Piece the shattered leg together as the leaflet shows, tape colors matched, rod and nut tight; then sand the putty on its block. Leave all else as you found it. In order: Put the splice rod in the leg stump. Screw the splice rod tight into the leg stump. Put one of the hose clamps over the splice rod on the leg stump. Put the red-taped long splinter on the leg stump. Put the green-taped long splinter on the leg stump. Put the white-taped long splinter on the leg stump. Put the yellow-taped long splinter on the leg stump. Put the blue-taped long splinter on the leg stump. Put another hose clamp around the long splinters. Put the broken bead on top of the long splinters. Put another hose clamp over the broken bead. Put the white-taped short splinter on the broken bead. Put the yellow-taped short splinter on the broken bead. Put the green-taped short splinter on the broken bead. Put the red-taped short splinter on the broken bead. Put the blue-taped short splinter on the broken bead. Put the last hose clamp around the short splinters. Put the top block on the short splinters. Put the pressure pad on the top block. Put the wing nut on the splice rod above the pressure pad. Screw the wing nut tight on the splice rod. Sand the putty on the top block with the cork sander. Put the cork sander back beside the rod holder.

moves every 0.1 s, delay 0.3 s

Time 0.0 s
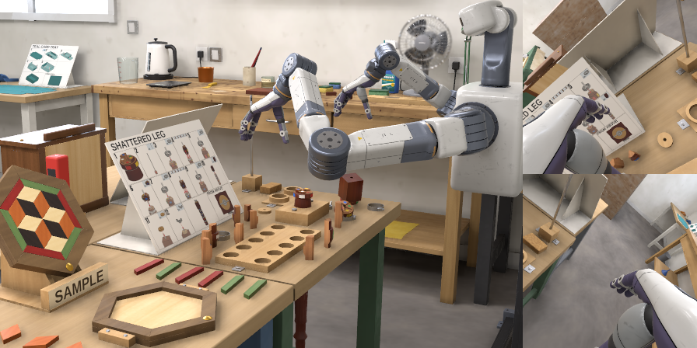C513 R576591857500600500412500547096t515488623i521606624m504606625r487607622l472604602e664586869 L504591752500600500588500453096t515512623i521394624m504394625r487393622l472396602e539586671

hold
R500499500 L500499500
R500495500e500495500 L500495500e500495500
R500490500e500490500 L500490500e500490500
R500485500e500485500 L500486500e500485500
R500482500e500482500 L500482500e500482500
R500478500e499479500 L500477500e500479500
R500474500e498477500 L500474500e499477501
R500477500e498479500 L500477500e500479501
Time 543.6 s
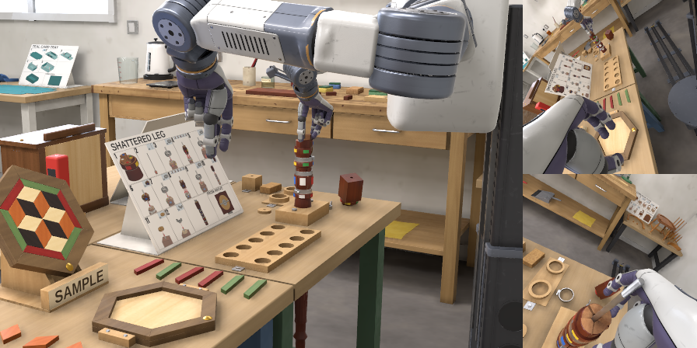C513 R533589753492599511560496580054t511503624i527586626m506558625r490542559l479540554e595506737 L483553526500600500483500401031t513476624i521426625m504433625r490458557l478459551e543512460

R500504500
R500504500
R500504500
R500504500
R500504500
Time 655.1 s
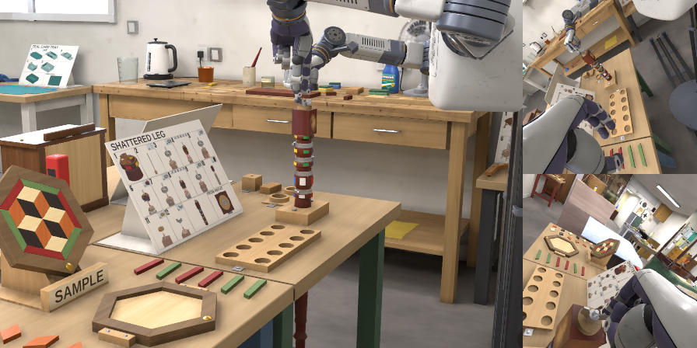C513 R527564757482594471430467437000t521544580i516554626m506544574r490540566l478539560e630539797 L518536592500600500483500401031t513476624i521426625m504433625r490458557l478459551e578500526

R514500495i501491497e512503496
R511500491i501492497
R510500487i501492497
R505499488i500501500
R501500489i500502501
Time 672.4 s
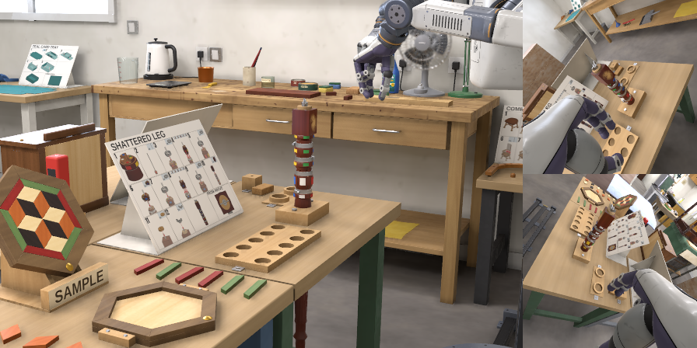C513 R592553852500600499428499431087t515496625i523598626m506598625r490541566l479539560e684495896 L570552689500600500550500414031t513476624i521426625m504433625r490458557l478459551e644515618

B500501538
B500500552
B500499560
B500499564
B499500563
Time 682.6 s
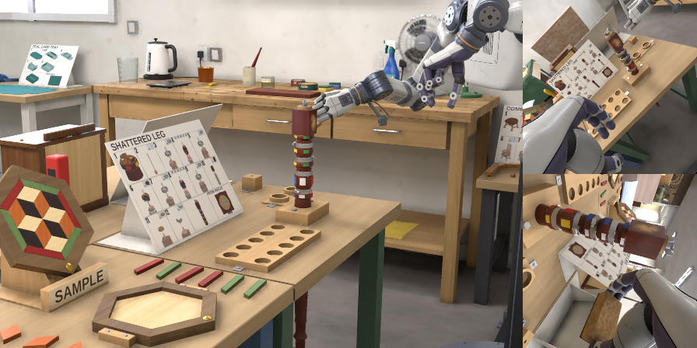C513 R540585793423546545449499414064t516505625i524584625m507584625r490542556l478542551e629573862 L601552657500600500577500436031t513476624i521426625m504433625r490458557l478459551e695515617

R514496451510499517500
R510503448509499516500e501520456
R508506448509499516500e498515458
R506507451508499514500e496511461
R505508454507499513500
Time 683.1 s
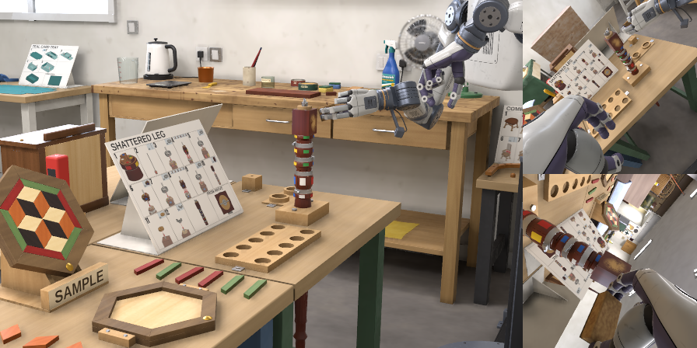C513 R550576771414514549450499413064t516505625i524584625m507584625r490542556l478542551e633586844 L601552657500600500577500436031t513476624i521426625m504433625r490458557l478459551e695515617

R503507461507498512500
R501506467506498511500
R493504480504499508500
R487502492502500504500
R486502500
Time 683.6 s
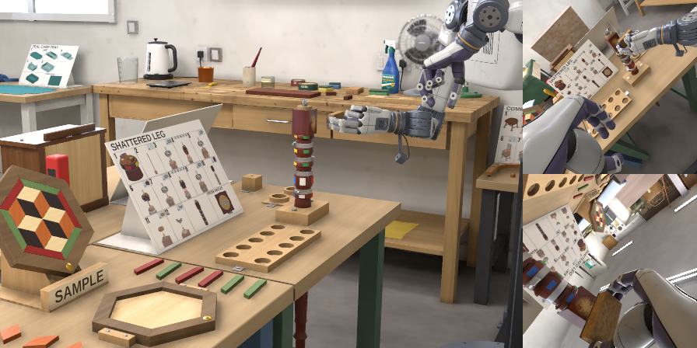C513 R553579747413486547452499412064t516505625i524584625m507584625r490542556l478542551e631591824 L601552657500600500577500436031t513476624i521426625m504433625r490458557l478459551e695515617

R490500503
hold
R499500501500499500500
hold
hold
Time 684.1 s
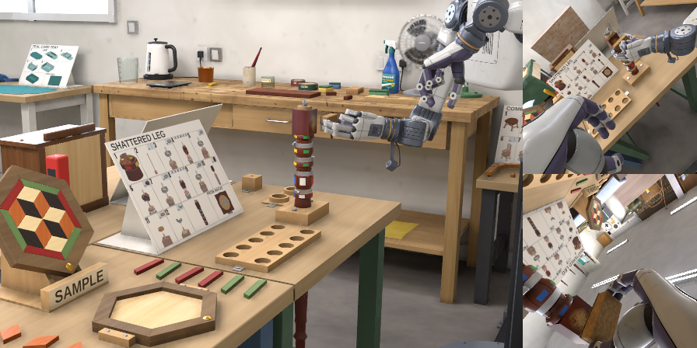C513 R548579744414480547452499412064t516505625i524584625m507584625r490542556l478542551e628591820 L600552657500600500577500436031t513476624i521426625m504433625r490458557l478459551e695515617

hold
R495500503
R490499506500500499500
R486499508
R486499507499499499500
R488500506
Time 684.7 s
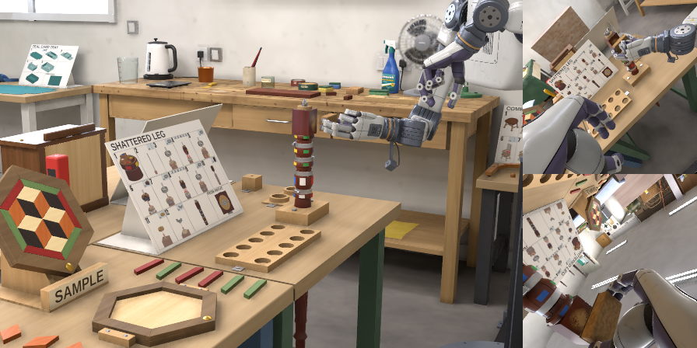C513 R547579744414480546453499412064t516505625i524584625m507584625r490542556l478542551e627591821 L601552657500600500577500436031t513476624i521426625m504433625r490458557l478459551e695515617

R492500505500499499500
R495500503
R496500502
R496500502
R497500502
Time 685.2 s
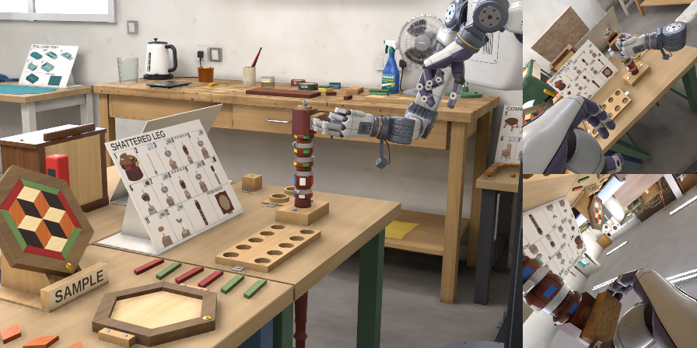C513 R541579748413482545454500411064t516505625i524584625m507584625r490542556l478542551e624589824 L601552657500600500577500436031t513476624i521426625m504433625r490458557l478459551e695515617

R497500502
hold
hold
R498500501
hold
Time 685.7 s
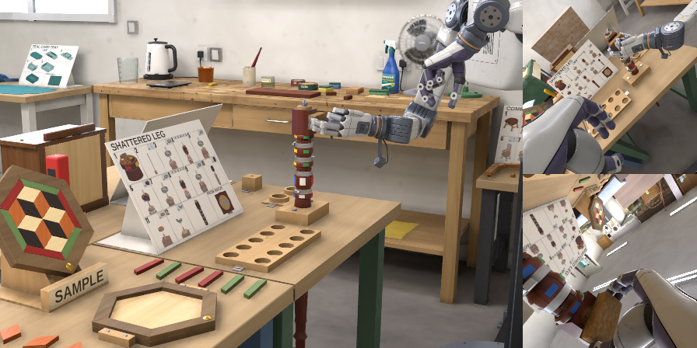C513 R540579748413482545454500411064t516505625i524584625m507584625r490542556l478542551e624589824 L601552657500600500577500436031t513476624i521426625m504433625r490458557l478459551e695515617

hold
R498491501
R498485501
R498494501m499487498r500501500e495499501
R498511501e498499502
R498521501e501500501
R498520501e502500500
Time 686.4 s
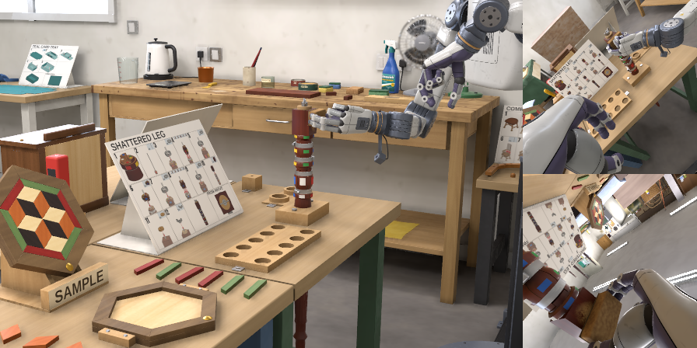C513 R540576748413482545454500411064t516505625i524584625m507584625r490542556l478542551e624589823 L601552657500600500577500436031t513476624i521426625m504433625r490458557l478459551e695515617

R498506501e500500501
R498489501e498499501
R498479501e496499501
R498478501
R498493502
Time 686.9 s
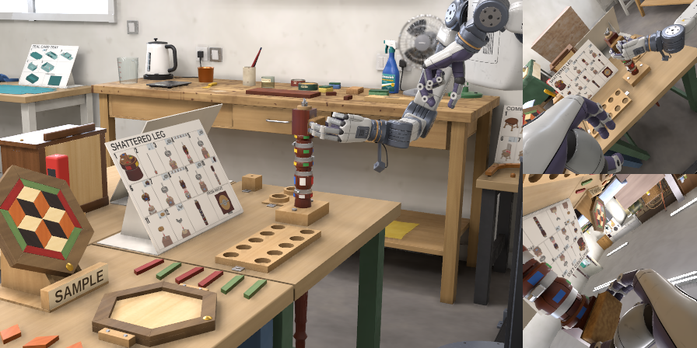C513 R540582748413482545454500411064t515505625i524584625m506584625r490543556l478542551e624589824 L601552657500600500577500436031t513476624i521426625m504433625r490458557l478459551e695515617

R498511502
R499522501
R498521501
R498505501
R499489501
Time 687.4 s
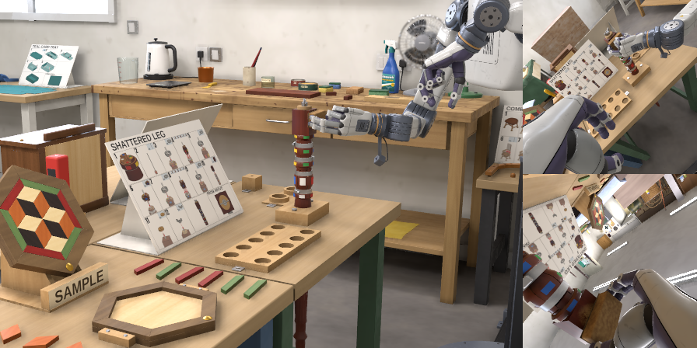C513 R540579748413482545454500411064t515505624i524584625m506584625r490543556l478542551e623589824 L601552657500600500577500436031t513476624i521426625m504433625r490458557l478459551e695515617

R498479501
R498479501
R498494501
R498510501
R499521501
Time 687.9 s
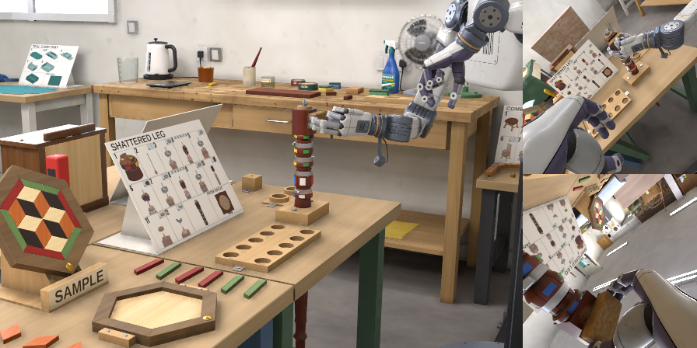C513 R540577748413482545454500411064t516505625i524584625m506584625r490543556l478542551e624589824 L601552657500600500577500436031t513476624i521426625m504433625r490458557l478459551e695515617

R499520501
R499506501
R498489501e496498501
R498479501e494497501
R499478502e495498501
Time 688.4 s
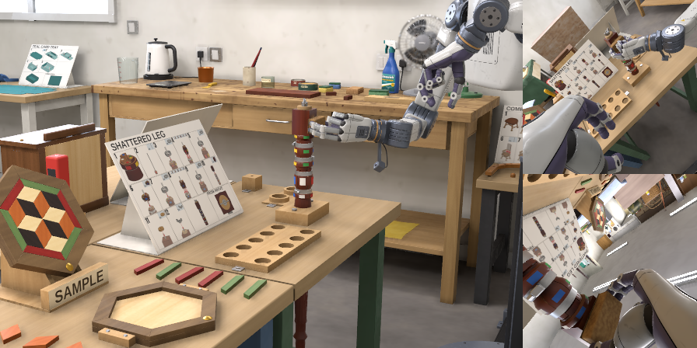C513 R540582748413481545454500411064t515505624i524584625m506584625r490543556l478542551e625590823 L601552657500600500577500436031t513476624i521426625m504433625r490458557l478459551e695515617

R499494502e498499501
R498511501
R498521501
R498521501
R499506501
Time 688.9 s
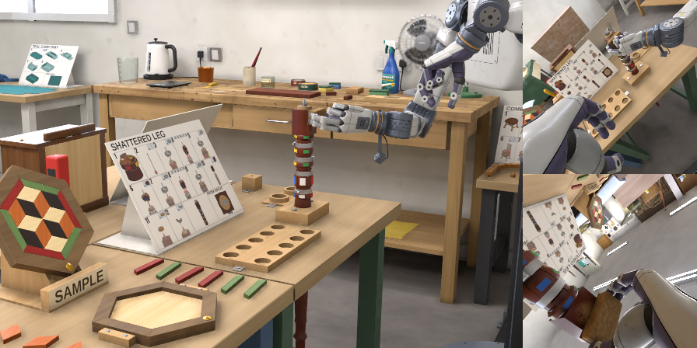C513 R540577748413482545454499411064t515505624i524584625m506584625r490543556l478542551e623589824 L601552657500600500577500436031t513476624i521426625m504433625r490458557l478459551e695515617

R498489501
R498478501
R499478501
R499494501
R498511501
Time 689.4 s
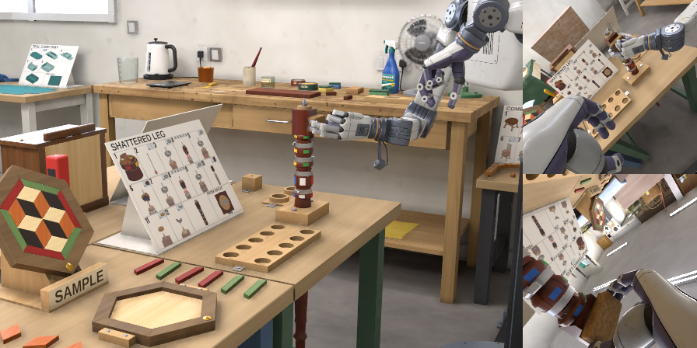C513 R540580748413482545454500411064t516505625i524584625m506584625r490543556l478542551e624589824 L601552657500600500577500436031t513476624i521426625m504433625r490458557l478459551e695515617

R498522501
R498521501
R499506501
R499489501
R498479501
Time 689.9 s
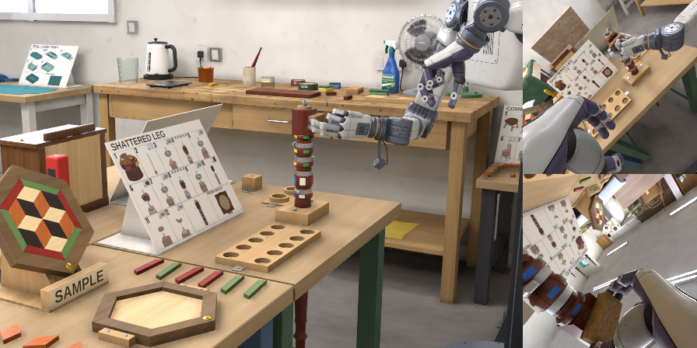C513 R540581748413481545454500411064t515505624i524584625m506584625r490543556l478542551e624589823 L601552657500600500577500436031t513476624i521426625m504433625r490458557l478459551e695515617

R499479501e494498501
R499494502t500531496i498484498m501487498e496498502
R498511502e500500502
R498522501e502501500
R499522501
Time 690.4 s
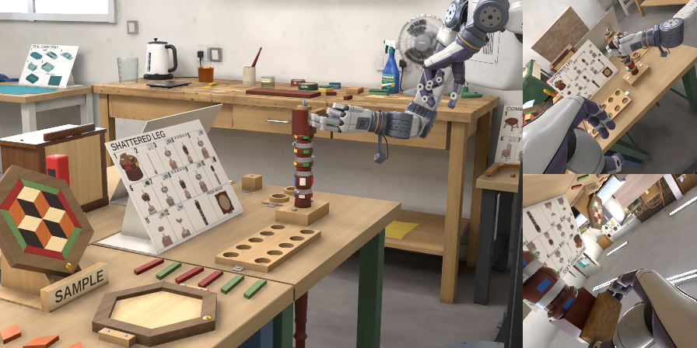C513 R540576748413482545454499411064t516505625i524584625m506584625r490543556l478542551e624589823 L601552657500600500577500436031t513476624i521426625m504433625r490458557l478459551e695515617

R499506501
R498489501t504530497
R498479501
R499479501
R499494501
